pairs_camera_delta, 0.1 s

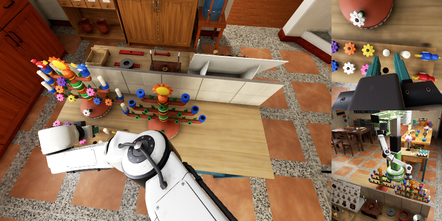R -343 92 647, -5 3 100, 99 -9 5, 32. Base. Head 20 63. Camera 721, 0 -45 -89

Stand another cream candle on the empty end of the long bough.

position x=-1 y=+1 z=+20 | base forward=+0 left=+0 turn_left=+0.0
